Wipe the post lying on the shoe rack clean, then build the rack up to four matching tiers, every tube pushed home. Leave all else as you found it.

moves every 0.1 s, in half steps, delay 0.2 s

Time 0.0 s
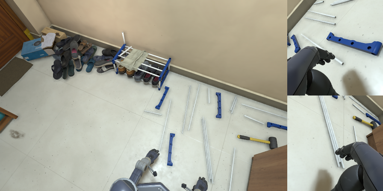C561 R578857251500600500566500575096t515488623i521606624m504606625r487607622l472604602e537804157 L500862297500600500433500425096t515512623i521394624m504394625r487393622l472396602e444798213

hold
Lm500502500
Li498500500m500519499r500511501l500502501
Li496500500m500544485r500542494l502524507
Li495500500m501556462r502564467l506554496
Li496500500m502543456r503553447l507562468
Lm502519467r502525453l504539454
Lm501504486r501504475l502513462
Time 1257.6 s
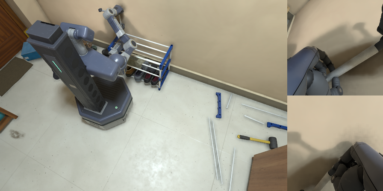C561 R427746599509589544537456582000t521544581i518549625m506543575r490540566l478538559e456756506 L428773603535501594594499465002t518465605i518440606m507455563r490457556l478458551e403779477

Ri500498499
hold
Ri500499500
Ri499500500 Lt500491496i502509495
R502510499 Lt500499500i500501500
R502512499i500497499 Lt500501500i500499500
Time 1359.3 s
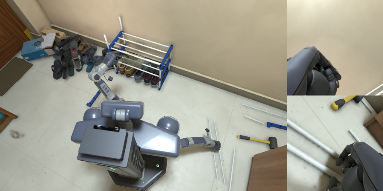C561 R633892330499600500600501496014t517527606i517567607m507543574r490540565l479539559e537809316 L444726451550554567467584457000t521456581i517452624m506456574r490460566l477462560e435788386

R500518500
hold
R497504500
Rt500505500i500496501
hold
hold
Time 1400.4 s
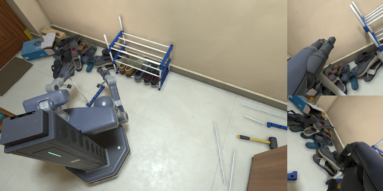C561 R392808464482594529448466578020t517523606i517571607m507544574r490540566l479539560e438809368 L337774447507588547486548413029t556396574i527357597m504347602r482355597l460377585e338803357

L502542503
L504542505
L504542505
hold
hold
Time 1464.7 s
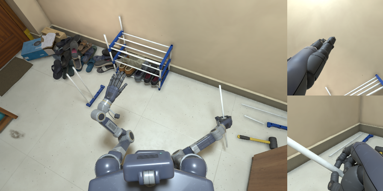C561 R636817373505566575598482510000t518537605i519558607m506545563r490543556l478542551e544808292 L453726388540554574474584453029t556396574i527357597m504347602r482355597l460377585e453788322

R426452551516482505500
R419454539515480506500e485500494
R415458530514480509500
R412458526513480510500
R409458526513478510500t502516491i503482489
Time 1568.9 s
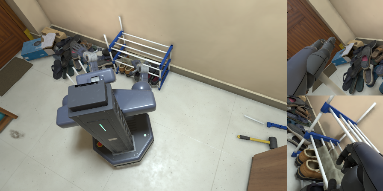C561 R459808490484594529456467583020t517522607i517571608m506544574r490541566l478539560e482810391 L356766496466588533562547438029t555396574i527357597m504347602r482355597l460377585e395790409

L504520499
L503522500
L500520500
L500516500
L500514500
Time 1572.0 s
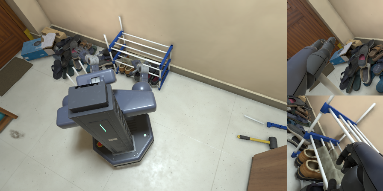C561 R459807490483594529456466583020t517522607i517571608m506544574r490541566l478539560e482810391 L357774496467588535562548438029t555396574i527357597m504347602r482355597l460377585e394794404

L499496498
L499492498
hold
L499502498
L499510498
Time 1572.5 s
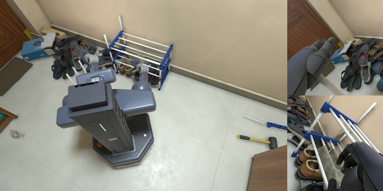C561 R459808490484594529456467583020t517522607i517571608m506544574r490541566l478539560e482810391 L357773496467588533562547437029t555396574i527357597m504347602r482355597l460377585e394793406

L499514498
L499518498
L498522501
L498526501
L496532501
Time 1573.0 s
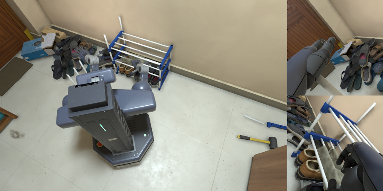C561 R459807490483594529456467583020t517522607i517571608m506544574r490541566l478539560e482810391 L357774496466588534562548438029t555396574i527357597m504347602r482355597l460377585e394794404

L496538501
L496542501
L496544501
L496548501
L496550501
hold
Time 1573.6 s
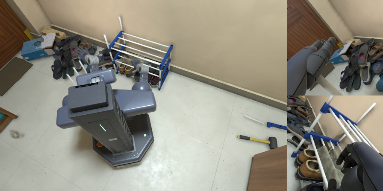C561 R459807490483594529456466583020t517522607i517571608m506544574r490541566l478539560e482810391 L357775496467588534562547438029t555396574i527357597m504347602r482355597l460377585e394794404

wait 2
L493540500
L494530499
L497508500
L499482498
L499456496505502504500
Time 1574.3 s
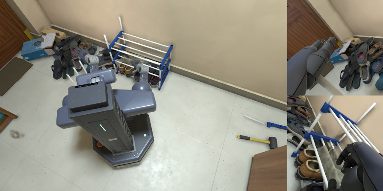C561 R459808490483594529456467583020t517522607i517571608m506544574r490541566l478539560e482810391 L357774496468589532563546437029t555396574i527357597m504347602r482355597l460377585e394794405

L501434492508508504500
L505438486510516503500
L507448482512524503500
L509454478515530504500
L509456476518532504500
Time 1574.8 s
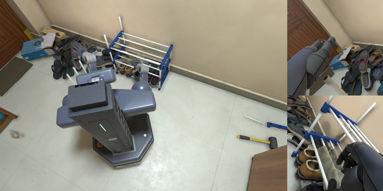C561 R459808490484594529456467583020t517522607i517571608m506544574r490541566l478539560e482810391 L358762494469587539556550434029t555396574i527357597m504347602r482355597l460377585e394791408

L509458476518534504500
L507458477517534502500
L507460477517532502500
L507460477516532505500
L507458477515534504500
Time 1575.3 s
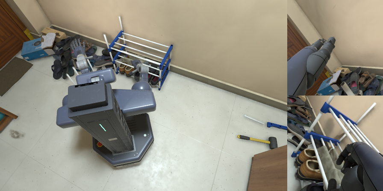C561 R459808490484594529456467583020t517522607i517571608m506544574r490541566l478539560e482810391 L361749489482578560532563429029t555396574i527357597m504347602r482355597l460377585e390794405

L507458477517534502500
L509458478517534502500
L510460477517534502500
L509460478517534502500
L509460478515534504500e479486516
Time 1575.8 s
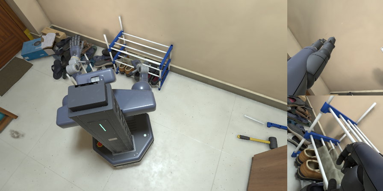C561 R459808490484594529456467583020t517522607i517571608m506544574r490541566l478539560e482810391 L364738484501567574507574433029t555396574i527357597m504347602r482355597l460377585e383794406

L507460480515534504500e482482519
L508462481514530502500e479484519
L505472486511524502500e482488513
L503482490508516501500
L502490493504508499500
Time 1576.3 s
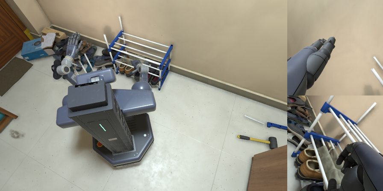C561 R459808490484594529456467583020t517522607i517571608m506544574r490541566l478539560e482810391 L367727478522556580486583446029t555396574i527357597m504347602r482355597l460377585e377790411

hold
hold
hold
L500504503497494500500
L499512506494488499500
L499520508489480498500
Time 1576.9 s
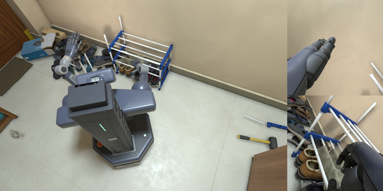C561 R459808490484594529456467583020t517522607i517571608m506544574r490541566l478539560e482810391 L367725478526554580483584449029t555396574i527357597m504347602r482355597l460377585e376789412

L498526511485472496500
L498528511485466496500
L500530513485466496500
L498530514485466496500
L496532515485466496500
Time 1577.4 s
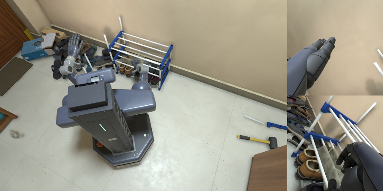C561 R459808490484594529456467583020t517522607i517571608m506544574r490541566l478539560e482810391 L366732480510562578498578438029t555396574i527357597m504347602r482355597l460377585e380792409

L496532515485466496500
L496530515483466498500
L496530515483466498500
L496530515485466496500
L495532516483468498500
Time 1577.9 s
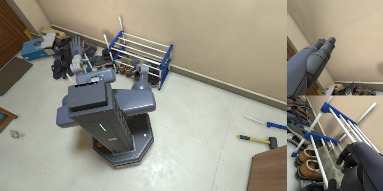C561 R459808490484594529456467583020t517522607i517571608m506544574r490541566l478539560e482810391 L365741485490573567522567430029t555396574i527357597m504347602r482355597l460377585e387793407

L495532516483468498500
L495530516485466496500
L495530516485466496500
L493534518485468496500
L492536519486474498500
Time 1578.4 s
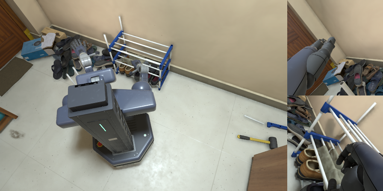C561 R459808490484594529456467583020t517522607i517571608m506544574r490541566l478539560e482810391 L363750489474583549547555431029t555396574i527357597m504347602r482355597l460377585e393790409

L484538522490482500500
L480540523494490499500
L480534517
L486522511
L492510506
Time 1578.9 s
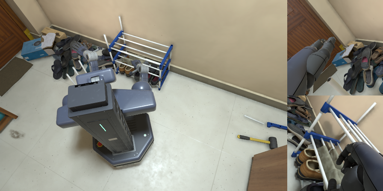C561 R459808490484594529456467583020t517522607i517571608m506544574r490541566l478539560e482810391 L359761494467588533562547437029t555396574i527357597m504347602r482355597l460377585e394788411

hold
hold
hold
hold
L500522497
L501542494
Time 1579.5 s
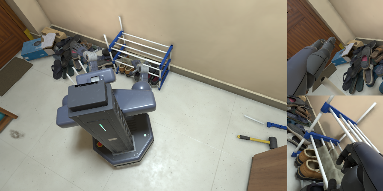C561 R459808490484594529456467583020t517522607i517571608m506544574r490541566l478539560e482810391 L357764496467588533562547437029t555396574i527357597m504347602r482355597l460377585e393789410

L499542496
L499532498
L499522498
L500516500
L500518500
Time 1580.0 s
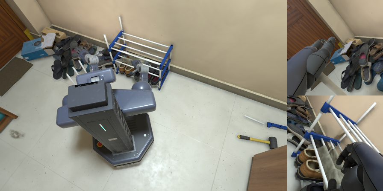C561 R459808490484594529456467583020t517522607i517571608m506544574r490541566l478539560e482810391 L357773495467588533562547437029t555396574i527357597m504347602r482355597l460377585e392794405

L500524500
L497530500
L496532501
L496534501
L497538500
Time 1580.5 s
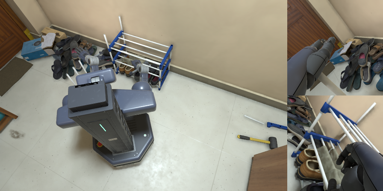C561 R459808490483594529456467583020t517522607i517571608m506544574r490541566l478539560e482810391 L357775495467588534562547438029t555396574i527357597m504347602r482355597l460377585e392795404

L496542501497498500500
L496544501
L496546501
L496548501
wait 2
L494540499
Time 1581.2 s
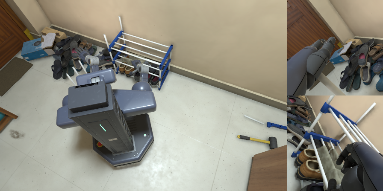C561 R459807490483594529456466583020t517522607i517571608m506544574r490541566l478539560e482810391 L357775496467588534563548438029t555396574i527357597m504347602r482355597l460377585e392795403

L494528499
L496506498
L498480497500500503500
L499452496502504503500
L501434492507508502500
L505438486510516503500
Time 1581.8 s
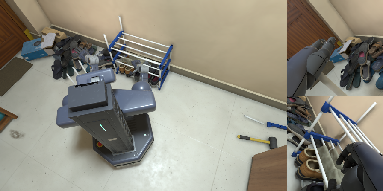C561 R459808490484594529456467583020t517522607i517571608m506544574r490541566l478539560e482810391 L357774495467589532563546437029t555396574i527357597m504347602r482355597l460377585e392794405

L507446482512524503500
L507452480515528504500
L509456478516532505500
L510458477516534505500
L509458476517534502500
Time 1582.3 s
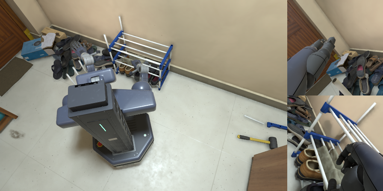C561 R459808490484594529456467583020t517522607i517571608m506544574r490541566l478539560e482810391 L359758492472584546550554432029t555396574i527357597m504347602r482355597l460377585e391793407

L509460478517534502500
L509458478517532502500
L507458477517532502500e485500504
L507460477515534504500
L509460478515534504500
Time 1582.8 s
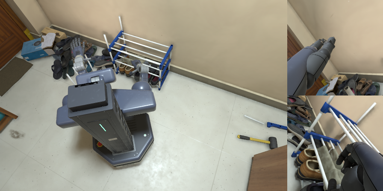C561 R459808490484594529456467583020t517522607i517571608m506544574r490541566l478539560e482810391 L362746487487575565525566429029t555396574i527357597m504347602r482355597l460377585e386795405

L507458480517534502500
L507458480517534502500
L508458481517534502500
L508460481515532504500
L508464481515530504500
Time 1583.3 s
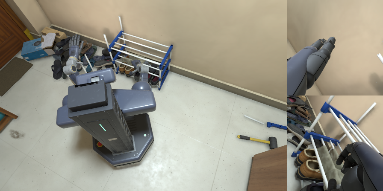C561 R459808490484594529456467583020t517522607i517571608m506544574r490541566l478539560e482810391 L365734482507564577500577436029t555396574i527357597m504347602r482355597l460377585e380793408

L506472485511524502500
L503480490507516500500
L502490496504508499500
hold
hold
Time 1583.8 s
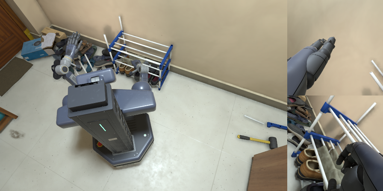C561 R459808490484594529456467583020t517522607i517571608m506544574r490541566l478539560e482810391 L367726478525555580484584448029t555396574i527357597m504347602r482355597l460377585e374790411

B499500500
B491499497
L500498497 B477499493
B462499489
B451499486
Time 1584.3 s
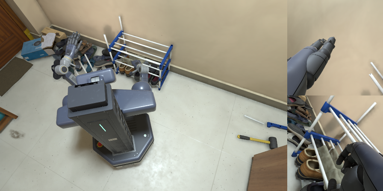C561 R460808489484594529456467584020t517522607i517571608m506544574r490541566l478539560e482810390 L368726477526554580484584448029t555396574i527357597m504347602r482355597l460377585e374790410

B446499484
B447499484
B453499485
B464499489
B478499493
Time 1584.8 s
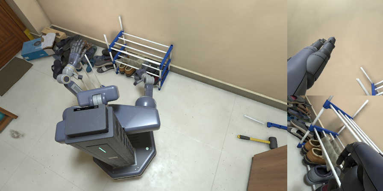C561 R472807462485594530461467586020t517522607i517571608m506544574r490541566l478539560e489810362 L380725455530554579481584450029t555396574i527357597m504347602r482355597l460377585e383790388

B493498497
B501491497
B502480495
B501468491
B500458487
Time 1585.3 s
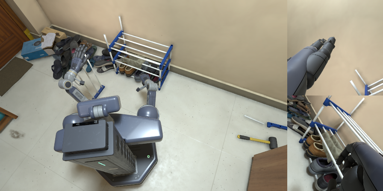C561 R479808451486594530463467587020t517522607i517571608m506544574r490541566l478539560e494810350 L386726447532554578480584450029t555396574i527357597m504347602r482355597l460377585e388790379

B500450484
B501443483
B501438482
B501436480
B501437480
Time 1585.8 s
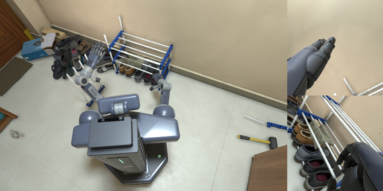C561 R510808452488594531467467588020t517522607i517571608m506544574r490541566l478539560e519810350 L417725452536554576477584451029t555396574i527357597m504347602r482355597l460377585e415790385

B501439481
B501443483
B501449485
B500458487
B500468490
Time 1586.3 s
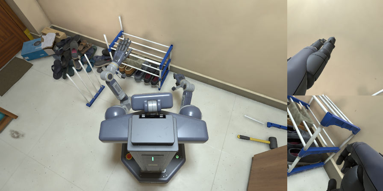C561 R554808450490594532474467591020t517522607i517571608m506544574r490541566l478539560e556810348 L462725457541554573473584453029t555396574i527357597m504347602r482355597l460377585e454790390

B501479493
B501490497
B501494498
B502487496
B504475493
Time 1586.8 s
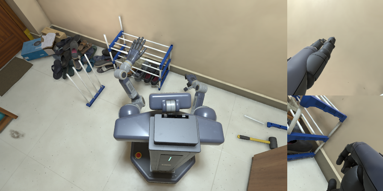C561 R574808448491594532477467591020t517522607i517571608m506544574r490541566l478539560e573810346 L482725458544554572472584454029t555396574i527357597m504347602r482355597l460377585e472790391

B507464489
B509455486
B510448484
B510442483
B511438481
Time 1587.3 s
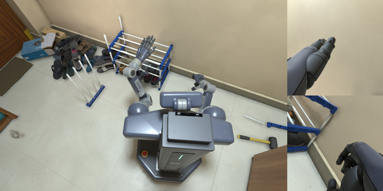C561 R594808448492594532480467592020t517522607i517571608m506544574r490541566l478539560e589810347 L502725461546554570471584455029t555396574i527357597m504347602r482355597l460377585e490790395

B511436481
B511437481
B510440482
B510445483
B509452485
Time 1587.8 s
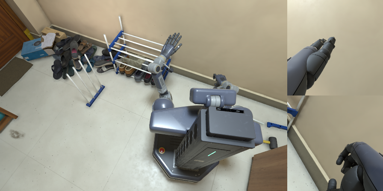C561 R637808446494594533486467593020t517522607i517571608m506544574r490541566l478539560e625810345 L547725465551554567467584457029t555396574i527357597m504347602r482355597l460377585e530790400

B507461488
B505470491
B504480494
hold
hold
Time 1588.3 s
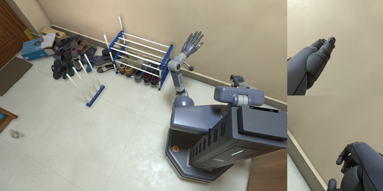C561 R669808442496594533491467594020t517522607i517571608m506544574r490541566l478539560e651810342 L579725466554554564465584459029t555396574i527357597m504347602r482355597l460377585e559790402

hold
hold
hold
R514510499500502500500t500502499i500499499
R532522499497506500500t500506498i501495498m500500499r500500498l501501499
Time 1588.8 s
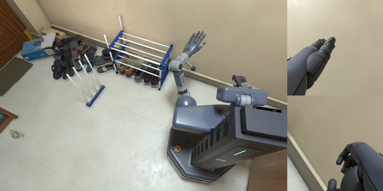C561 R671808442496594533492467594020t517522607i517571608m506544574r490541566l478539560e653810342 L582725466555554564465584459029t555396574i527357597m504347602r482355597l460377585e562790402

R553540497494510499500t500503499i500498499m499500500r500499500l501500500
R572552496492514499500t500506499i501494499m500500498r500500498l500500498
R581560491492516499500t500499501i500501501m500500501r500500501l500500501
R583564487492516499500t500501500i500498500m501500500r500500499l500501500
R581566481493516500500t500497501i499503501m500500502r500500501l500500501
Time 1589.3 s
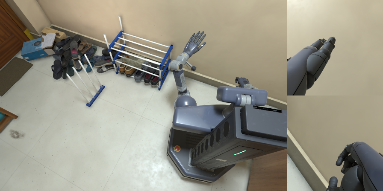C561 R682816442498596529498471596014t517527605i517567606m506543573r490540565l479539559e654810342 L582725466555554564465584459029t555396574i527357597m504347602r482355597l460377585e562790402

R579566475493516500500
R577566469492516499500
R573566464492516499500
R570568460492516499500
R567568456491516502500
